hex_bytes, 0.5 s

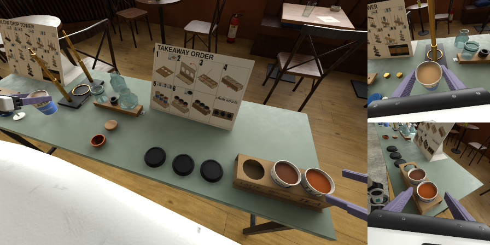R 443 453 129, -47 63 62, 79 0 61, 103. L -633 460 505, 15 58 80, 98 0 -19, 79. Base. Head 23 52. Camera 576, 0 78 62, 100 0 0

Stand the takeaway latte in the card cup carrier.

78BA8D683504860A3F24386FD2C6FE4617FCA9B738800800800800800
